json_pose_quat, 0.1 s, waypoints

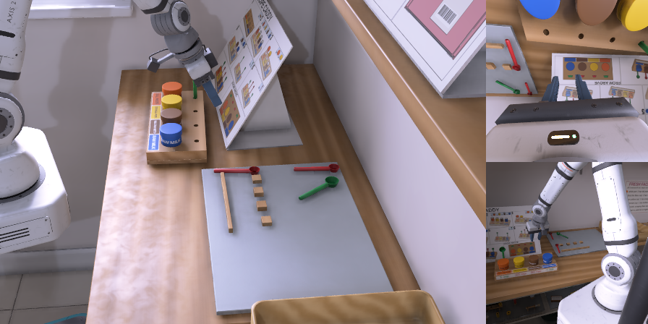R 556 65 949, 41 -6 -91, 14 99 0, 32. Camera 66 -1147 1626, 35 76 -55, 91 -42 1
{"arm": {"position": [0.556, 0.065, 0.949], "rotation": [0.212, 0.070, 0.975, -0.016], "gripper": 0.032}}

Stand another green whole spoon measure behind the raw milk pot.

{"arm": {"position": [0.586, -0.015, 0.939], "rotation": [0.118, 0.012, 0.993, -0.001]}}
